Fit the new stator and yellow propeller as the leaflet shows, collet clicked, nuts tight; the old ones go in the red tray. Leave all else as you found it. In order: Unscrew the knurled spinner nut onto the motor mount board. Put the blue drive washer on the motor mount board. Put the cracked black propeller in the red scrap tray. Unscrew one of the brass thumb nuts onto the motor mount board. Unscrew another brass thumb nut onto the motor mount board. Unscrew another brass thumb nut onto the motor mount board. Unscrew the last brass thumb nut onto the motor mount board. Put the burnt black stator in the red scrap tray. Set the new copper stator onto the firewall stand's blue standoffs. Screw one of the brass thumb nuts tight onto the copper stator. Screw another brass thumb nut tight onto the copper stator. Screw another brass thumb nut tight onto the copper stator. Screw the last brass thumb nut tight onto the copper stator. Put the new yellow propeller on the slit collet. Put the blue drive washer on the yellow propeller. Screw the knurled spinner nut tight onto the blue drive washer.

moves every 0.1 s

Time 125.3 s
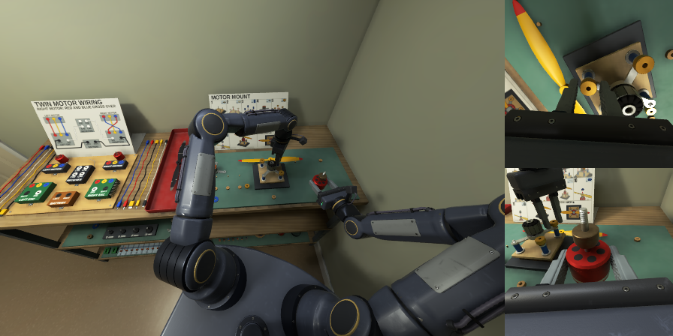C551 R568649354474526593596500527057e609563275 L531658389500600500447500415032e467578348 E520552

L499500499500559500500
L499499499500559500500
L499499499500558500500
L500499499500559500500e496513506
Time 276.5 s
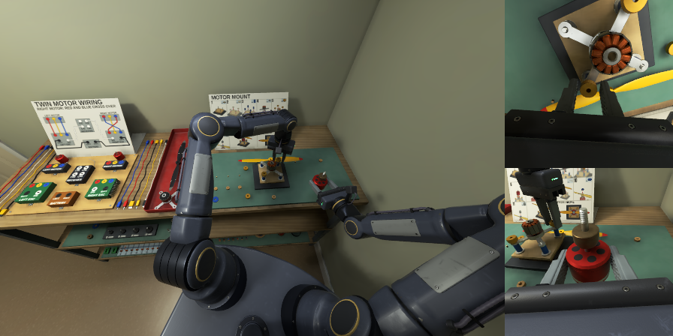C552 R568649354474526593596500527057e609564275 L531659389500600500407500538031e465583351 E520552

L499498499500496500500
L499498499500475500500
L499499500500453500500
L500499500500443500500
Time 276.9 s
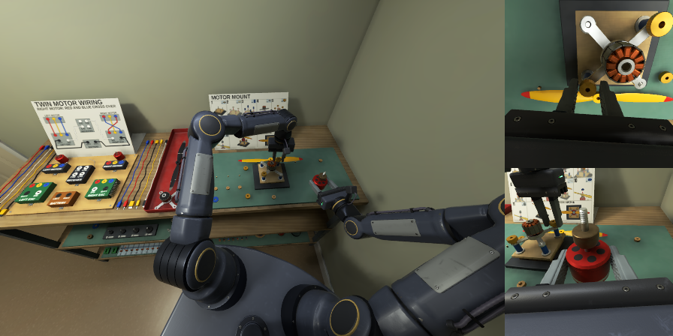C551 R568649354474526593596500527057e609564275 L531659389500600500400500502031e466581350 E520552

L500499499500441500500
L499499499501441500500e505494496
L499499499501442500500
L499499499500442500500
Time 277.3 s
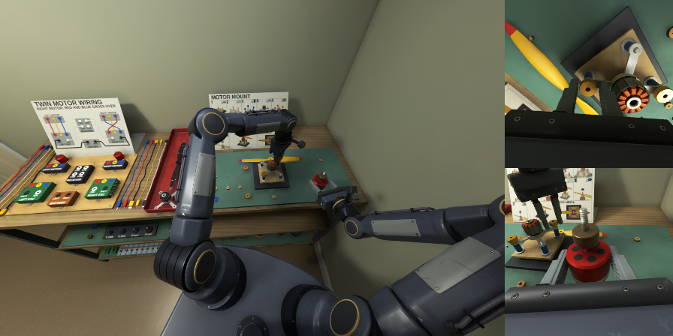C551 R568648354474526593596500527057e609563274 L531659389500600500446500416031e468577348 E520552

L500499499500441500500
L499499499500442500500
L499499499500442499500
L499499499500441499500
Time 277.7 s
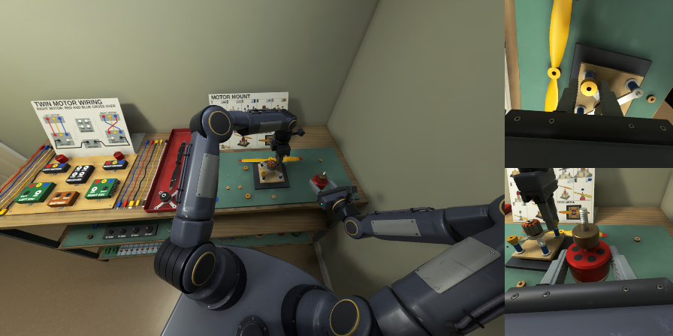C551 R568648354474526593596500527057e609563274 L531659389500600500531500405031e472573345 E520552

L499499499500441500500e508495496
L500499499500441500500
L499500499500441500500
L499499499500443500500
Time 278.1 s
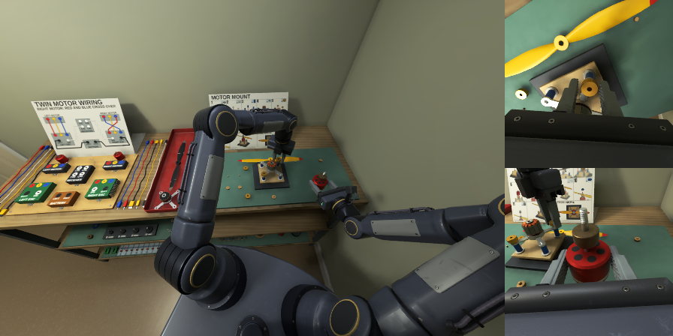C551 R568649354474526593596500527057e609564275 L531659389500600500594500465031e476570342 E520552

L499499499500440499500
L499499499500440499500
L500499499500442500500
L500499500500442500500e511498495
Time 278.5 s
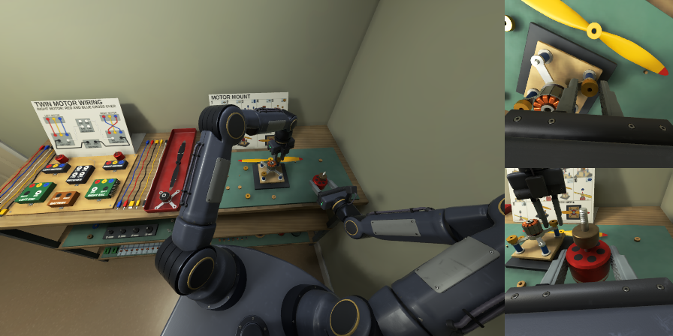C551 R568649354474526593596500527057e609564275 L531659389500600500585500552031e481567338 E520552

L499499499500441500500
L498499499500442500500
L499499499500441500500
L500500499500441500500
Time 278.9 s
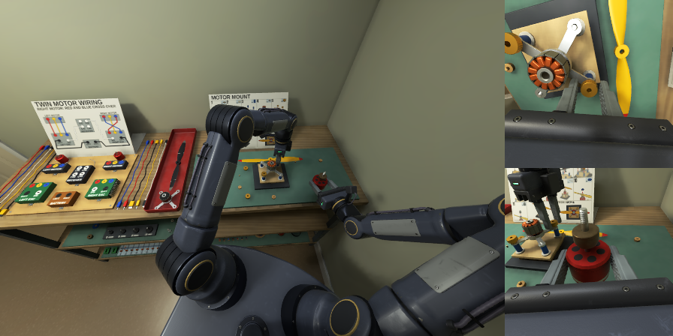C551 R568649354474526593596500527057e609564275 L531659389500600500513500599031e486565335 E520552

L499500499500446500469
L499499499501466500500
L499499499501488500500
hold
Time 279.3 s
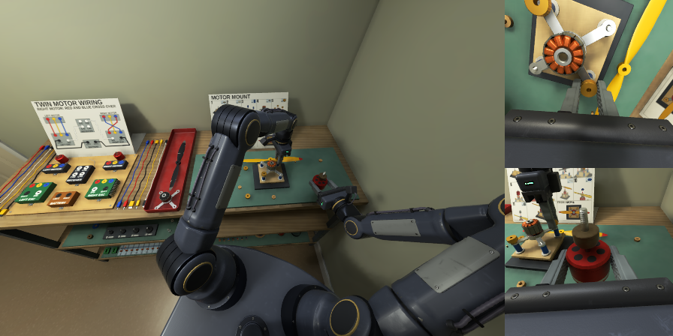C551 R568649354474526593596500527057e609564275 L531659389500600500472500596023e490564333 E520552

L499499499500504500500
L499499499500525500500
L499499499500548500500e487505510
L499499499500558500500
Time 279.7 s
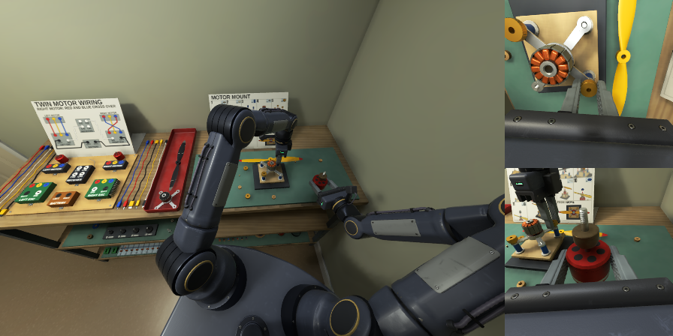C551 R568649354474526593596500527057e609564275 L531659389500600500509500600023e487565334 E520552

L499499499500559500500
L499499499500558500500
L499499499500557500500
L499499499500557500500
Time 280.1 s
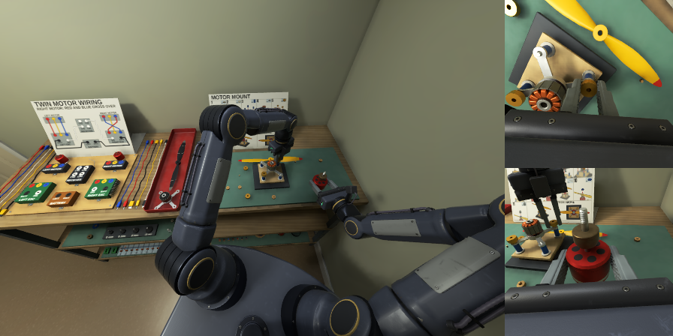C552 R568649354474526593596500527057e609563274 L531659389500600500583500556023e481566338 E520552

L499499499500559500500
L499499498500558500500
L498499498500560500500e488509510
L498499498500559500500
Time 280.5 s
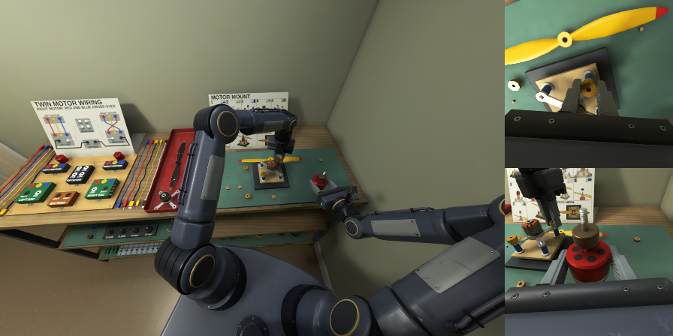C552 R568649354474526593596500527057e609563274 L531659389500600500595500469023e476569341 E520552

L498499498500558501500
L498499498500559501500
L498499499500558500500
L498499499500559500500
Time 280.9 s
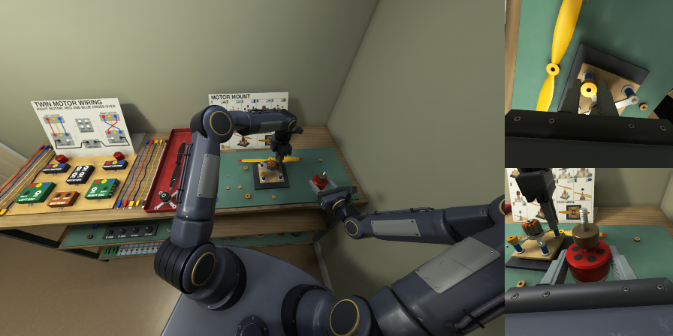C552 R568649354474526593596500527057e609563274 L531659389501600500525500403023e472572344 E520552

L498499499500558501500e492512508
L498499499500559501500
L498499499500557500500
L498499499500559500500
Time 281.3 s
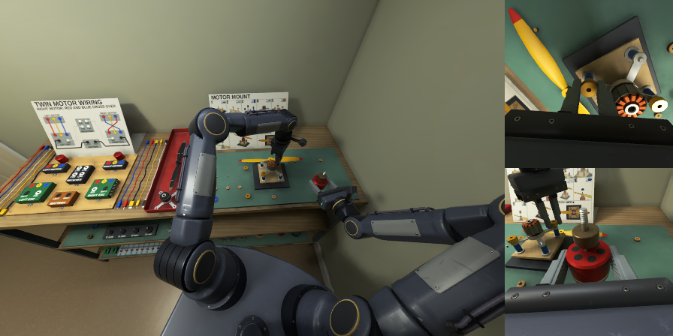C551 R568649354474526593596500527057e609564275 L531659389500600500440500420023e469577347 E520552

L498499499500559500500
L498499499501559500500
L498499500501559500500e494511506
L498499500500559500500
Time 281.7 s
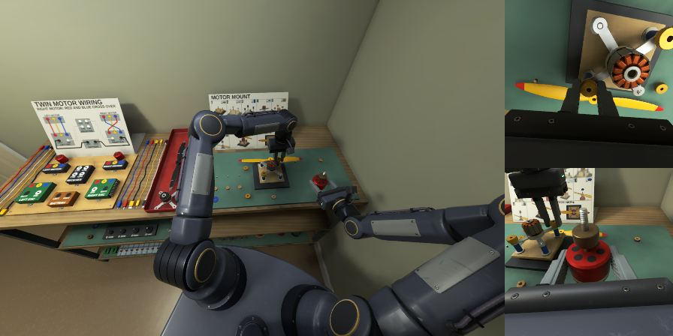C551 R568649354474526593596500527057e609564275 L531659389500600500400500497023e466580349 E520552

L498499500500555500500
L498499500500534500500
L499499500500510500500
hold
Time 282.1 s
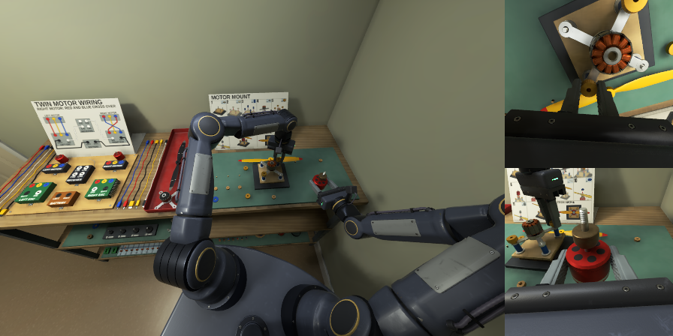C551 R568649354474526593596500527057e609563275 L531659389500600500407500538023e465582351 E520552

L499499500500500500500
hold
L498499500500499500510
L498499500500499500508
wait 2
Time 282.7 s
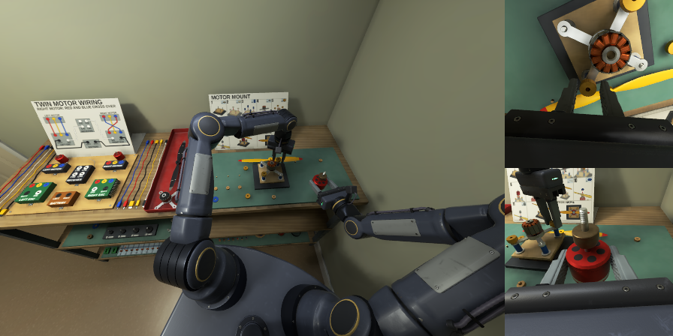C551 R568649354474526593596500527057e609564275 L531659389500600500407500538033e465582351 E520552

L500500498500496500500
L500500498500475500500
L500499499500453500500e504496498
L500499499500443500500
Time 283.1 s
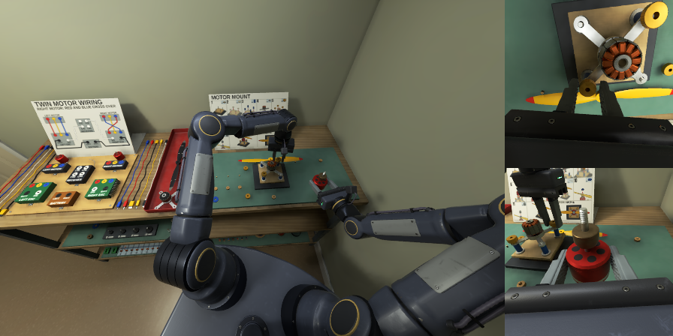C551 R568649354474526593596500527057e609564275 L531659389500600500401500512031e466581350 E520552

L500499499501441500500
L499499499501441500500
L499499499500441500500
L499499499500441500500e506496497
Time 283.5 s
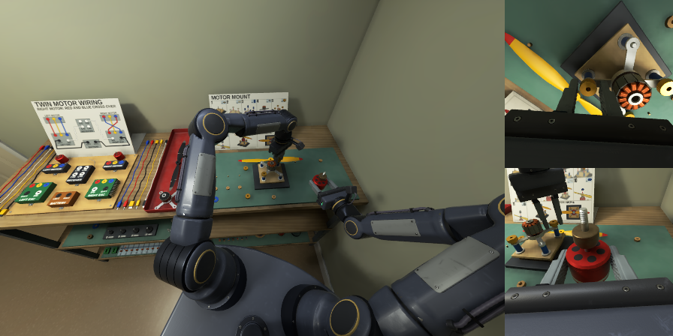C551 R568649354474526593596500527057e609564275 L531659389500600500437500422031e469577347 E520552

L500499499500442499500
L499499499500442499500
L499499499500442500500
L500499499500441500500
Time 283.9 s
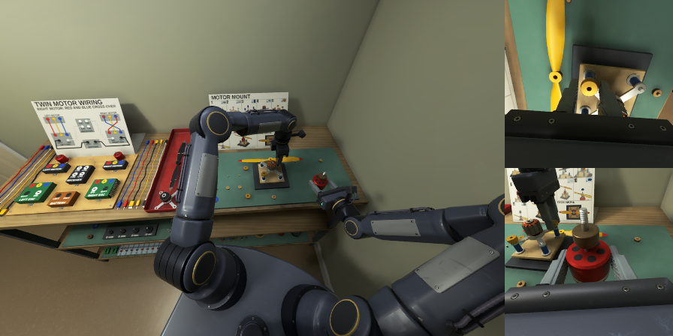C551 R568649354474526593596500527057e609564275 L531659389500600500520500402031e471574345 E520552

L499499499500440500500
L499499499500441500500
L499499499500441500500
L500499499500442499500e508496495
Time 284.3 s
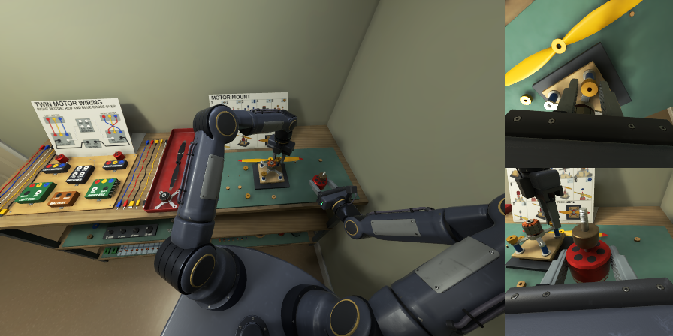C551 R568649354474526593596500527057e609564275 L531659389500600500590500456031e476570342 E520552

L499499499500442499500
L498499499500443500500
L500499499500441500500
L500499499500442500500
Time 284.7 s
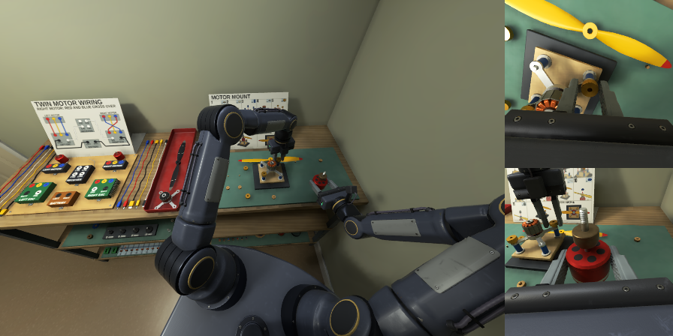C551 R568648354474526593596500527057e609564275 L531659389500600500591500542031e481567339 E520552

L499499499500442500500
L499499499500441500500e510497494
L499500499500442500500
L499500499500441500500
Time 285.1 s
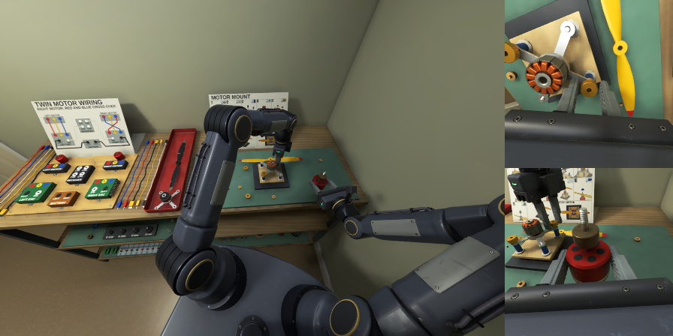C551 R568649354474526593596500527057e609564275 L531659389500600500523500597031e486565335 E520552

L500499499500446499469
L499499499501466500500
L499499499500489500500
L499499499500499500500
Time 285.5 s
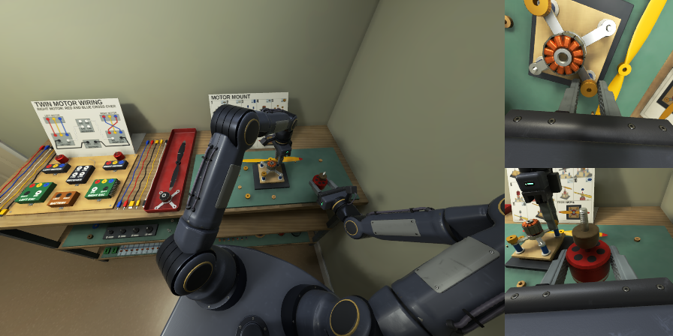C551 R568649354474526593596500527057e609564275 L531659389500600500472500596024e489564333 E520552

hold
hold
L499499499500504500500
L499499499500525500500
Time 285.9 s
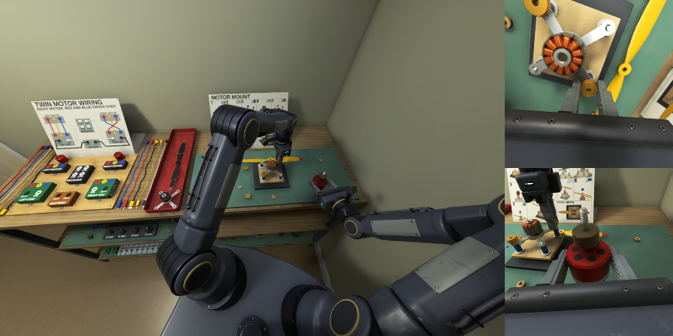C551 R568649354474526593596500527057e609564275 L531659389500600500473500596023e489564333 E520552

L499499499500547500500
L499499499500556500500
L499499499500559500500
L499499499500559500500e485507511
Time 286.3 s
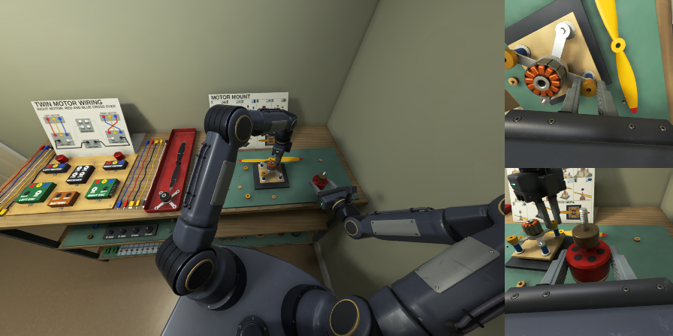C551 R568649354474526593596500527057e609564275 L531659389500600500551500586023e484566336 E520552

L499499499500558500500
L499499499500558500500
L499500499500558500500
L499500498500559500500
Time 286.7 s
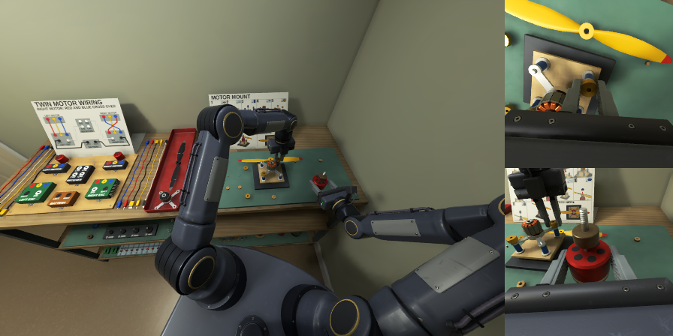C552 R568649354474526593596500527057e609564275 L531659389500600500597500526023e479568340 E520552

L498500498500560500500
L498500498500559500500
L498499498500559501500
L498499499500559501500e490512509
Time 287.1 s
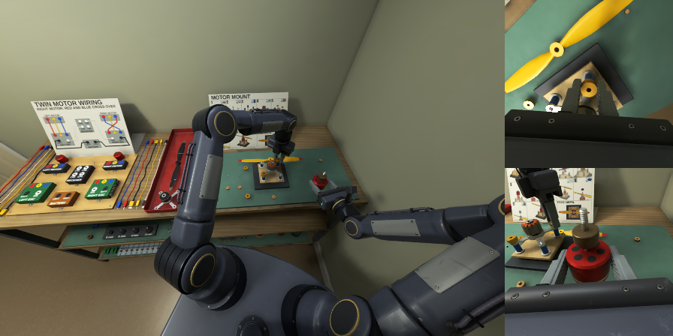C552 R568649354474526593596500527057e609564274 L531659389500600500573500431023e474571343 E520552

L498500499500559501500
L498500499500559500500
L498500499500559500500
L498500499500559501500
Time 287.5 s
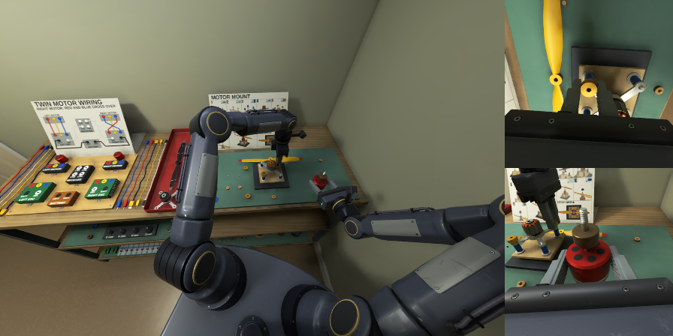C551 R568648354474526593596500527057e609563274 L531659389501600500492500400023e470575346 E520552

L498499499500559501500
L498499499500558500500
L498500499500558500500e493512507
L498500499500559500500
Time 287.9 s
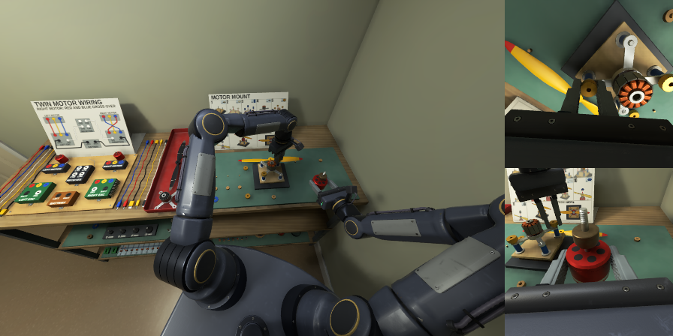C551 R568648354474526593596500527057e609563275 L531659389500600500416500445023e467579349 E520552

L498500500500558500500
L498500500500558500500
L498500500501555500500
L498500500501534500500
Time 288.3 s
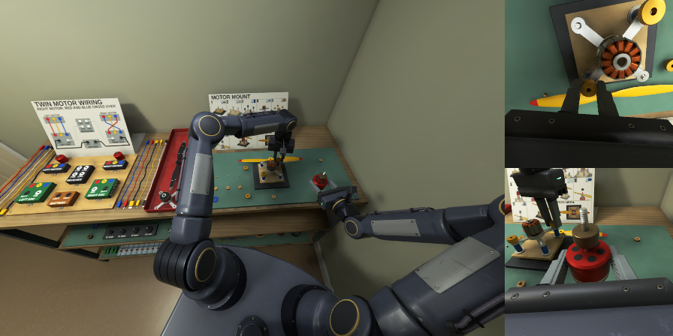C551 R568649354474526593596500527057e609564275 L531659389500600500402500518023e465582350 E520552

L499499500500512500500
hold
hold
L498499500500499500510
L498499500500499500509
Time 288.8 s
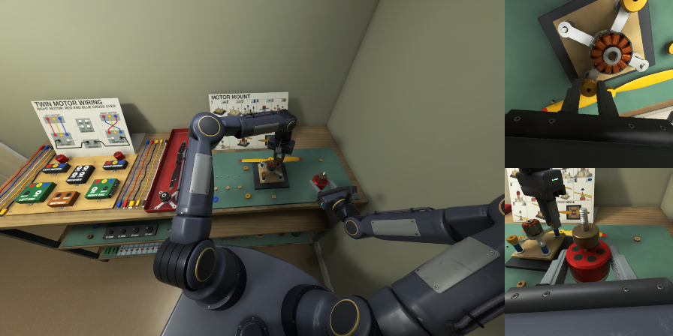C551 R568649354474526593596500527057e609564275 L531659389500600500408500538023e465583351 E520552

hold
L499500499
L500500498500495500500e501504502
L500499498500475500500
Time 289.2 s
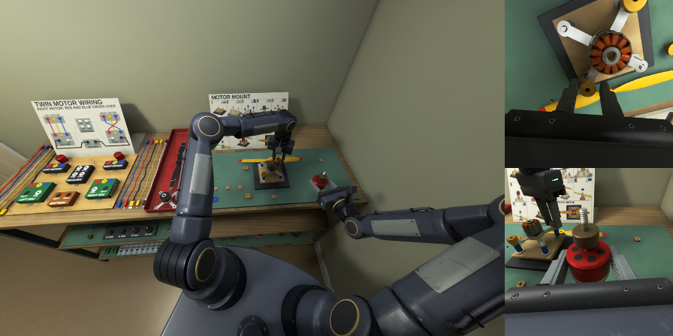C551 R568649354474526593596500527057e609564275 L531659389500600500406500535032e465583351 E520552

L500499499500453500500
L500499499500444500500
L500499499500442500500
L499499499501441500500e505493496
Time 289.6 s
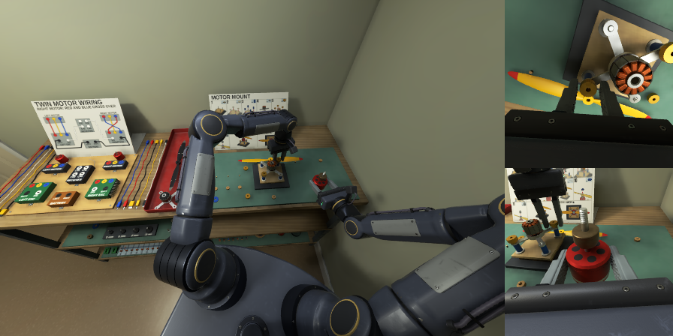C551 R568649354474526593596500527057e609564275 L531659389500600500405500469032e467579349 E520552

L499499499501441500500
L499499499500441500500
L500499499500441499500
L500499499500442499500
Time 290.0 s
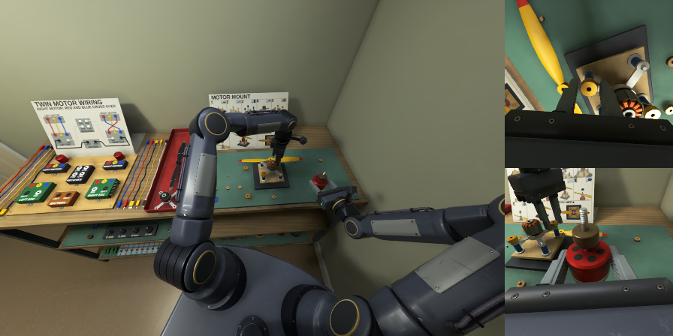C551 R568649354474526593596500527057e609564275 L531659389500600500476500403032e470575347 E520552

L499499499500440500500
L499499499500441500500e509495496
L500499499500442500500
L499499499500442500500
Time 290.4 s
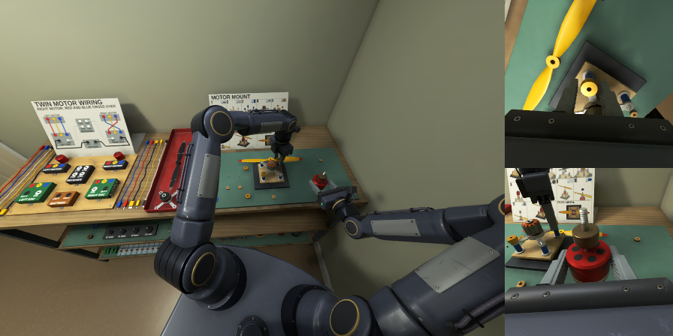C551 R568649354474526593596500527057e609564275 L531660389500600500562500421032e473572344 E520552

L499498499500442500500
L499499499500441500500
L499500499500441499500
L499499499500441499500e509496495
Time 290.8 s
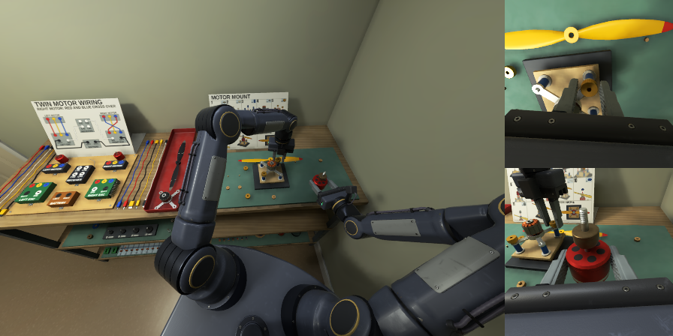C551 R568649354474526593596500527057e609564275 L531659389500600500600500498032e478568340 E520552

L499499499500441500500
L499499500500441500500
L500499499500441500500
L500499499500441500500
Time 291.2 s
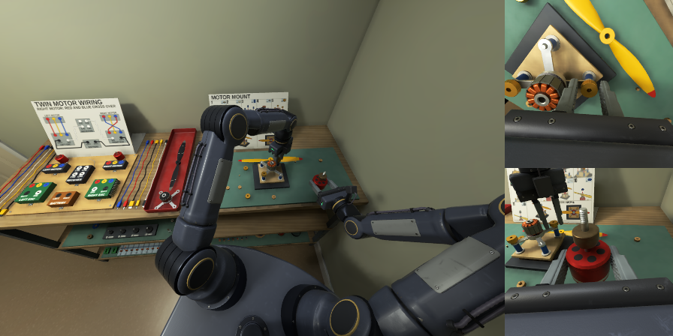C551 R568649354474526593596500527057e609564275 L531659389500600500572500569032e483566337 E520552

L499499499500441500500e511498494
L499500499500442500500
L499500499500445500469
L499499499501466500500
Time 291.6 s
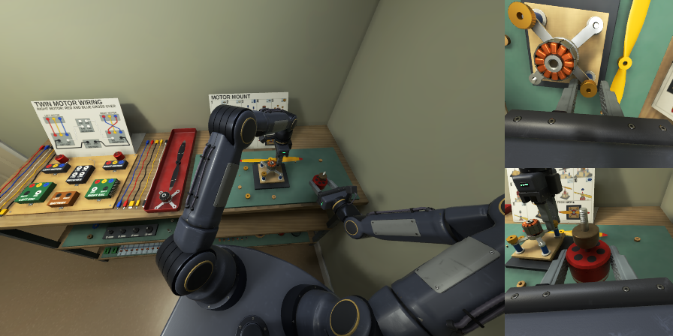C551 R568649354474526593596500527057e609564275 L531659389500600500481500598032e488565334 E520552

L499499499501489500500
hold
hold
hold
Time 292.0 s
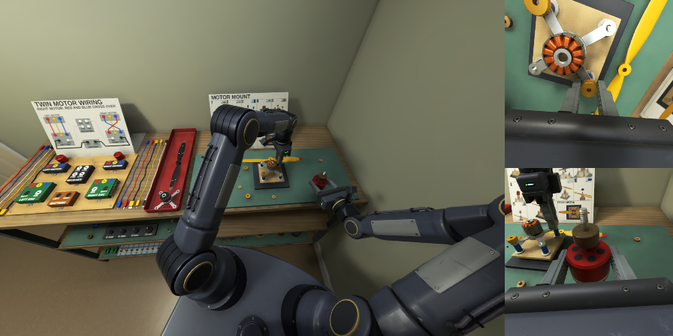C551 R568649354474526593596500527057e609564275 L531659389500600500472500596023e489564333 E520552

L499499499500504500500
L499499499500525500500
L499499499500547500500
L499499499500557500500
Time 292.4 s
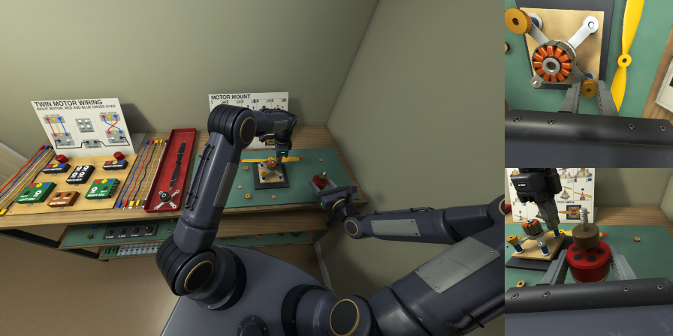C551 R568649354474526593596500527057e609564275 L531659389500600500498500600023e487565335 E520552

L499499499500558500500
L499499499500558500500e486507511
L499499499500558500500
L499499499500558500500
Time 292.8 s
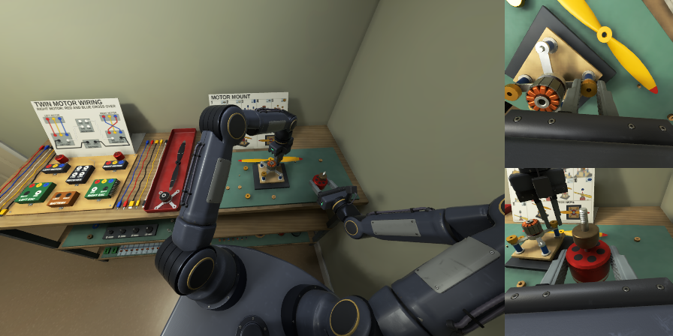C552 R568649354474526593596500527057e609564274 L531659389500600500583500556023e481567338 E520552

L499499498500559500500
L499499498500558500500
L499499498500560501500
L498499498500559501500
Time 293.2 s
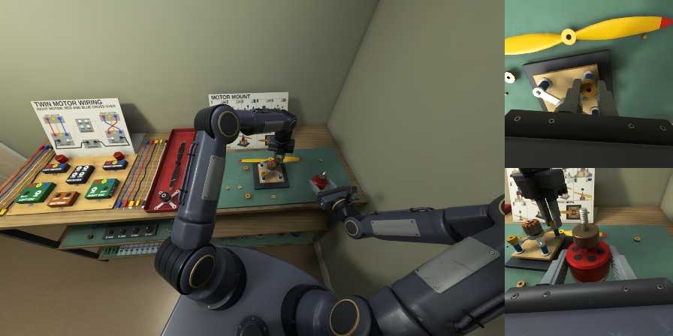C552 R568649354474526593596500527057e609564274 L531659389500600500595500470023e476569341 E520552

L498499498500559501500e489511510
L498499498500559501500
L498499498500558501500
L498500499500559501500
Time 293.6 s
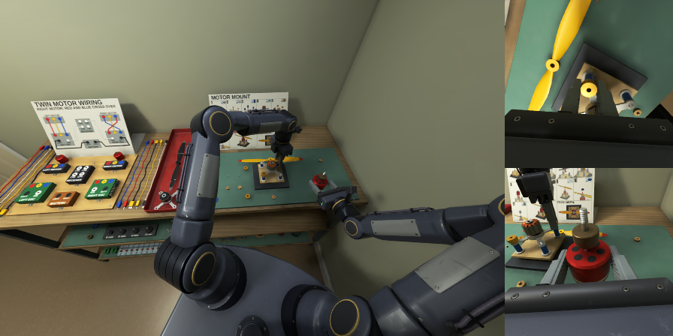C552 R568649354474526593596500527057e609564274 L531660389500600500536500407023e472573345 E520552

L498500499500559501500
L498500499500559500500
L498499499500559500500
L498499499500558501500e493513507
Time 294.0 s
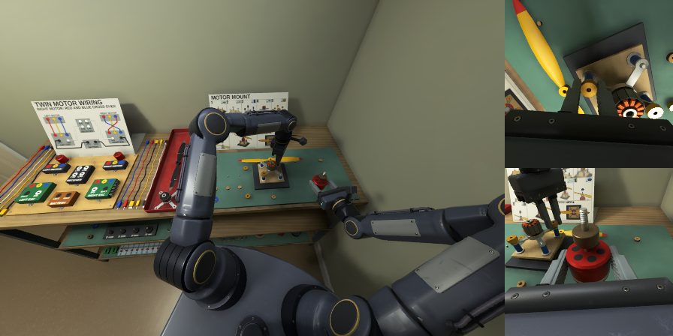C551 R568649354474526593596500527057e609564275 L531660389500600500449500414023e469577347 E520552

L498499499500559500500
L498500500500559500500
L498500500500559500500
L498500500501559500500
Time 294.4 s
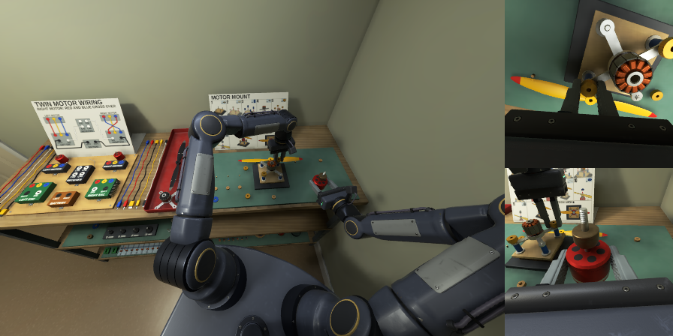C551 R568649354474526593596500527057e609564275 L531660389500600500401500486023e466581350 E520552

L498500500501554500500
L498500500500533500500
L499499500500511500500
L499499500500502500500
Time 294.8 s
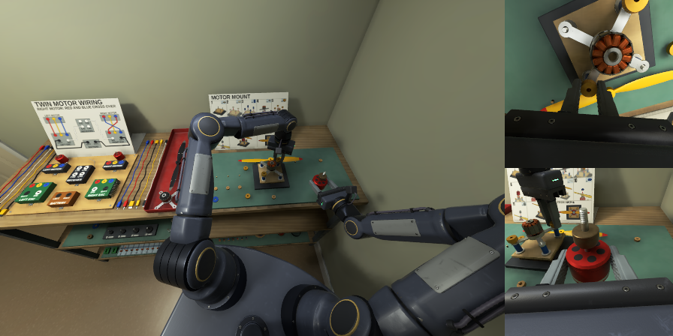C551 R568649354474526593596500527057e609564275 L531660389500600500407500537023e465583351 E520552

hold
hold
L499499500500499500510
L499499500500499500509
hold
